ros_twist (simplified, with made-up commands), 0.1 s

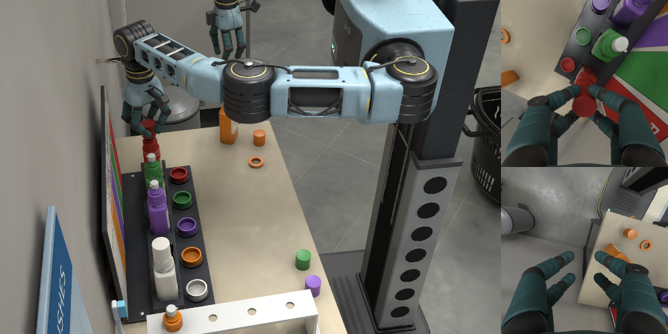R 337 -294 999, 0 0 -100, -32 95 0, 28, tips 19 -22 131, 19 22 131, -19 22 131, -19 -22 131. L 546 -32 973, 0 0 -100, 83 55 0, 8, tips 19 12 130, 19 -12 130, -19 -10 130, -19 9 130. Base. Camera 460 1059 1789, -10 -75 -66, -99 13 0

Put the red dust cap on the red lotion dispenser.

right_twist: {linear: {x: 0.000, y: 0.000, z: 0.000}, angular: {x: 0.00, y: 0.00, z: 0.00}}
right_gripper: {position: 0.028}
right_thumb: {thumb_x: 0.000, thumb_y: 0.000, thumb_z: 0.000}
right_index: {index_x: 0.000, index_y: 0.000, index_z: 0.000}
right_middle: {middle_x: 0.000, middle_y: 0.000, middle_z: 0.000}
right_ring: {ring_x: 0.000, ring_y: 0.000, ring_z: 0.000}
left_twist: {linear: {x: 0.003, y: -0.002, z: -0.005}, angular: {x: 0.00, y: 0.00, z: 0.00}}
left_gripper: {position: 0.000}
left_thumb: {thumb_x: 0.000, thumb_y: 0.000, thumb_z: 0.000}
left_index: {index_x: 0.000, index_y: 0.000, index_z: 0.000}
left_middle: {middle_x: 0.000, middle_y: 0.000, middle_z: 0.000}
left_ring: {ring_x: 0.000, ring_y: 0.000, ring_z: 0.000}
cmd_vel: {linear: {x: 0.000, y: 0.000}, angular: {z: 0.00}}
